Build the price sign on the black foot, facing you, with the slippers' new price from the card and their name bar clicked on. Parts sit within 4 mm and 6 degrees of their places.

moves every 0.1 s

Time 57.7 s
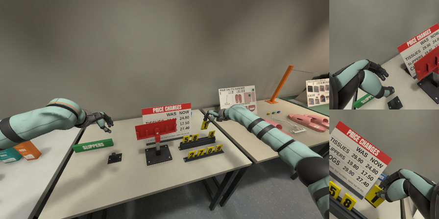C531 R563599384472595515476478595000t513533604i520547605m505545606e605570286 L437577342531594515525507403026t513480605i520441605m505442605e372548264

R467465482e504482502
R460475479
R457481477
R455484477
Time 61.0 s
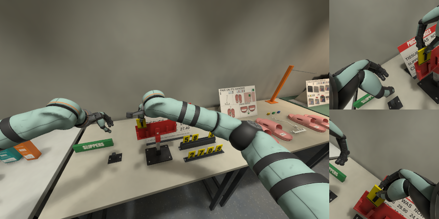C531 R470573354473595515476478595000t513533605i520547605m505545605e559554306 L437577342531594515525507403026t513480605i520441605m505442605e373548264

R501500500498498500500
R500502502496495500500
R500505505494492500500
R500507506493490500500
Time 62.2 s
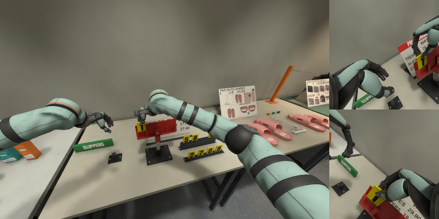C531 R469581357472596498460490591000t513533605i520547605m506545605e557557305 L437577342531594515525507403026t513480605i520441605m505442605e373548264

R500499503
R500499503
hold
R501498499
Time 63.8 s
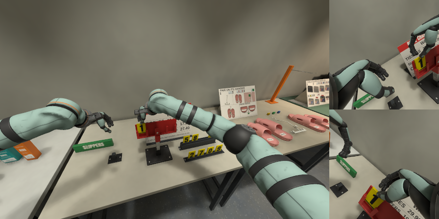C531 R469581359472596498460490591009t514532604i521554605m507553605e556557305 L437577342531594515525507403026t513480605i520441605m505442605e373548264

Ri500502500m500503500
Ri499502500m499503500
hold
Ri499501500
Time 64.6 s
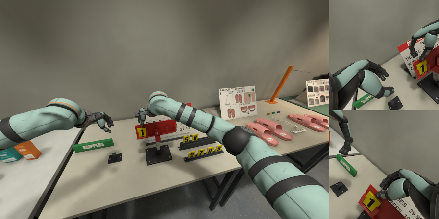C531 R469584359472596498460490591012t513532605i519557605m505557605e556559305 L437577342531594515525507403026t513480605i520441605m505442605e373548264

R501514499m499500500
R501514499m499500500
R502511499m499500500
R502508499t498498500m499500500
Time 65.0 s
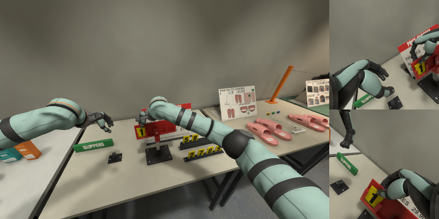C531 R469588359472596498460490591007t516537604i518557605m504557605e556562306 L437577342531594515525507403026t513480605i520441605m505442605e372548265

R501507500t498497501
hold
hold
R500506501t496487501i502497500m502497500
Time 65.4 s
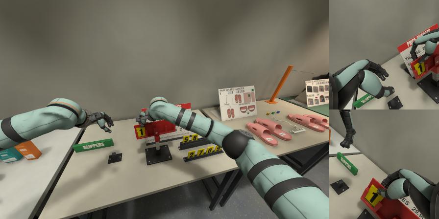C531 R468589359472596498460490591006t517539603i518557605m504557605e556562306 L437577343531594515525507403026t513480605i520441605m505442605e372548265

Rt495479501i502500500m502500500
Rt494476500
Rt493476501
R501498499t498493500
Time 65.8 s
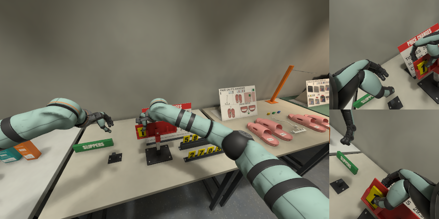C532 R469591359472596498460491591029t511515604i520556605m506557605e556563304 L437577342531594515525507403026t513480605i520441605m505442605e373548264

R502490496t501503501
R502481495t502507501
R503472495
R504465494500501500500
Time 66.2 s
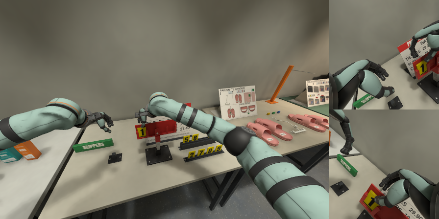C531 R469582358472596498460490591023t513521605i520557605m506557605e556559305 L437577342531594515525507403026t513480605i520441605m505442605e372548264

R513468493501501500500
R526475492501502500500
R540488493501502500500
R549500495501502501500
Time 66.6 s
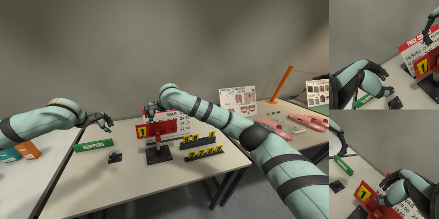C531 R482574355472596501463488592022t513522605i520557605m506557605e567555305 L437577342532594515525507403026t513480605i520441605m505442605e373548264

R552510497501503501500
R550517499501503500500
R548522500
R547525501500501500500
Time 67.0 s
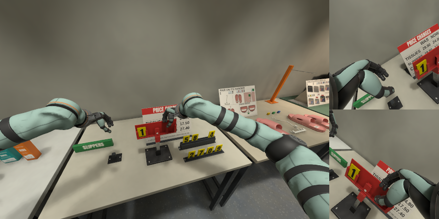C531 R503582355471596504466486593022t513522605i520557605m506557605e586561299 L437577342531594515525507403026t513480605i520441605m505442605e372548264

R546526502501502500500
R545527502
R544528501501501500500
R544529502501502500500
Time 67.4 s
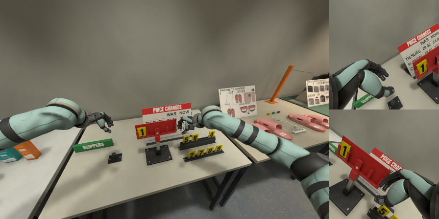C531 R523595357471595506468484594022t513522605i520557605m506557605e601569289 L437577342531594515525507403026t513480605i520441605m505442605e372548264

R543528502501502500500
R543528502501502500500
R543529503501502500500
R542528503501503500500
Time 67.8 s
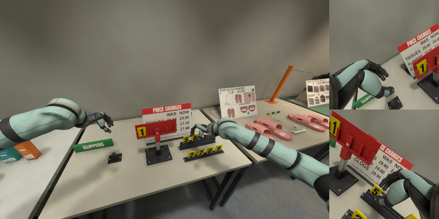C531 R542608359471595509472483594022t513522605i520557605m506557605e611574279 L437577342531594515525507403026t513480605i520441605m505442605e372548264

R540530502501503500500
R535532501501502500500
R524532500501502500500
R512531500501502500500
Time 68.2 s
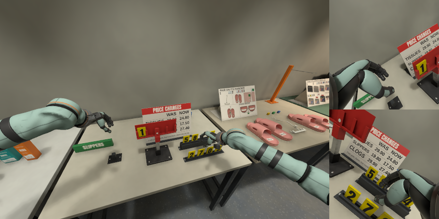C531 R555623359471595511475481595022t513522605i520557605m506557605e615579271 L437577342531594515525507403026t513480605i520441605m505442605e372548264

R504529499501501500500
R500525499501501500500
R499519499
R500514499
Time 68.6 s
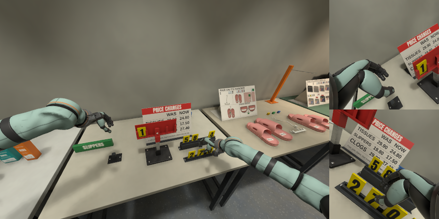C531 R556634360471595512476480595022t513522605i520557605m506557605e613585270 L437577342531594515525507403026t513480605i520441605m505442605e372548264

R500507499
hold
hold
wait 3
R499499499
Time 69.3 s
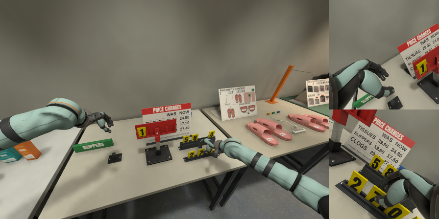C531 R556635360471595512476480595022t513522605i520557605m506557605e612587270 L437577342531594515525507403026t513480605i520441605m505442605e372548264

hold
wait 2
Rt500505500i500496500m500495500
hold
Ri500496500m500495500
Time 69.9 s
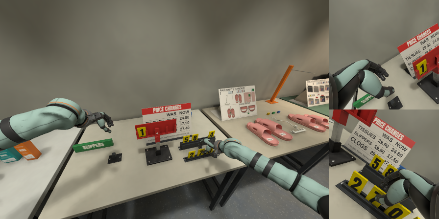C531 R556635360471595512476480595016t513525605i520554605m506553605e612587270 L437577342531594515525507403026t513480605i520441605m505442605e372548264

Rt500505500i500495500m500495500
R500498499t500505500m500495500
Rt500505500i500495500m500495500
Rt500505500i500495500m500495500
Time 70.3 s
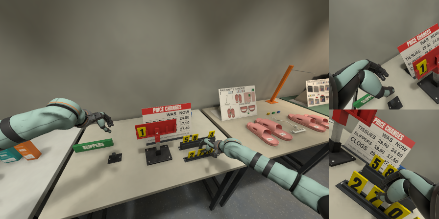C531 R556635360471595512476480595006t513530605i520549605m506548605e612587270 L437577342531594515525507403026t513480605i520441605m505442605e372548264

Rt500505500i500495500m500494500
Rt499500500i500494500m500499500
Rt500505498i499498499m499498498
Rt501510496i499497498m499497497
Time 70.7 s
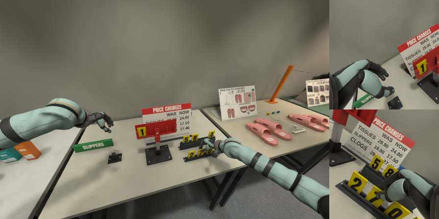C531 R556635360471595512476480595002t513531605i521546607m506545606e612587270 L437577342531594515525507403026t513480605i520441605m505442605e372548264

Rt501512495i498497497m499496497
Rt501511496i499497497
Rt501511497i499494498m500494498
Rt501510497
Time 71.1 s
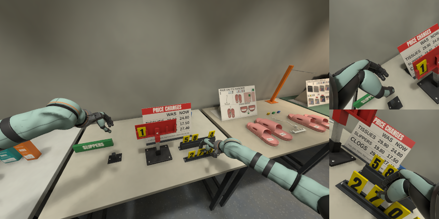C531 R556635360471595512476480595001t513533604i520547605m505546605e612587270 L437577342531594515525507403026t513480605i520441605m505442605e372548264

hold
R500495499
R500489499
R500481499
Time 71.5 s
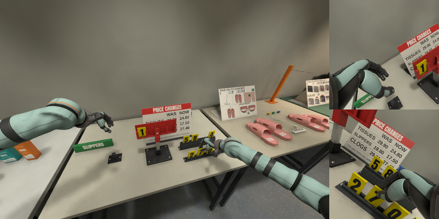C531 R556633360471595512476480595000t513533604i521546606m506545606e612586270 L437577342531594515525507403026t513480605i520441605m505442605e372548264

R500473499
R499464498e507480504
R497456498e508475506
R490453498
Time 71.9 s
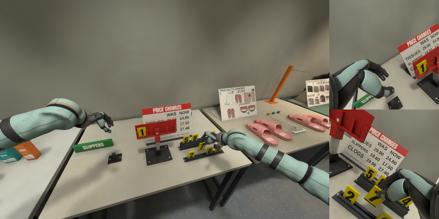C531 R555618359471595512476480595000t513533605i521546606m506545606e616577271 L437577342531594515525507403026t513480605i520441605m505442605e372548264

R479456496
R469460495
R462466494
R458470494
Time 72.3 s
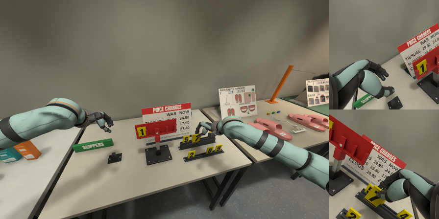C531 R542601358471595512476480595000t513533605i521546606m506545606e613571278 L437576342531594515525507403026t513480605i520441605m505442605e372548264

R457473493
R456474493
R456474493
R456475493
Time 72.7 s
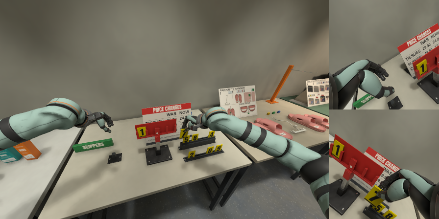C531 R523590355471595512476480595000t513533605i521546606m506545606e603568288 L437577342531594515525507403026t513480605i520441605m505442605e372548264

R457475493
R457475493
R456475492
R457476494
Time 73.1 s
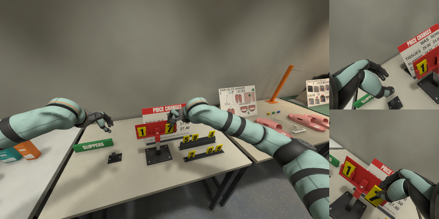C532 R503579352471595512476481595000t513533605i521546606m506545606e589562298 L437577342531594515525507403026t513480605i520441605m505442605e372548264

R459480498
R463485503
R470492508
R477497510
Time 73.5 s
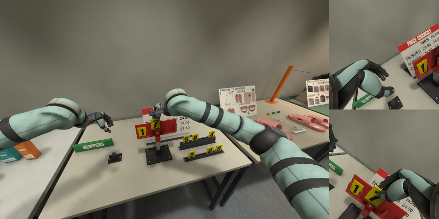C531 R486573354471595512476481595000t513533605i521546606m506545606e573557304 L437577342531594515525507403026t513480605i520441605m505442605e373548264

R484499510
R491500507
R497499502
hold
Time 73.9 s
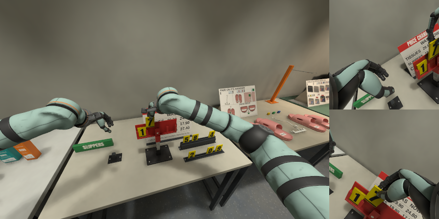C532 R481574357471595512476481595000t513533605i521546606m506545606e567557305 L437577342531594515525507403026t513480605i520441605m505442605e373548264

hold
Ri498494497
hold
R502499499
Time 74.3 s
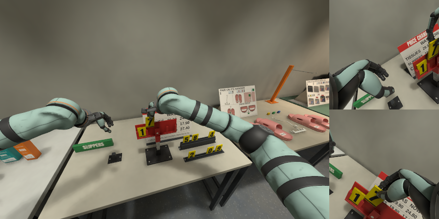C531 R481574358471595512476480595000t513533605i520545605m506545606e567557305 L437577342531594515525507403026t513480605i520441605m505442605e372548264

R503499499
hold
hold
hold
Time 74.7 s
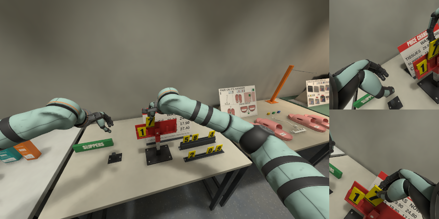C532 R481574358471595512476480595000t513533605i520546605m506545606e568557305 L437577342531594515525507403026t513480605i520441605m505442605e372548264

R500502502500500497500
R499505504499500495500
R499507505498501494500
R499507505498501494500
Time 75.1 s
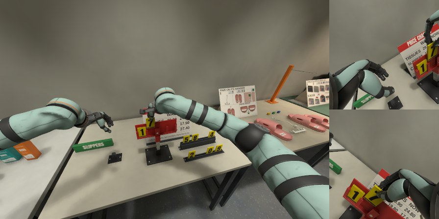C532 R481577360478597510475485596000t513533605i520546605m506545606e564556305 L437577342531594515525507403026t513480605i520441605m505442605e372548264

R500506503
R501505500500500499500
R502505498
R502504498
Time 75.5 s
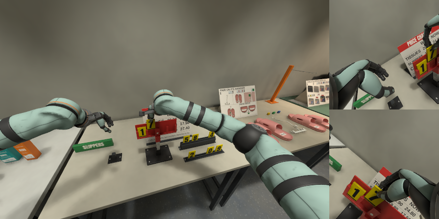C532 R481580360481598510475485596000t513533605i520546605m506545606e563557305 L437577342531594515525507403026t513480605i520441605m505442605e373548264

R501502501
R500501502
R499499503
R500499503
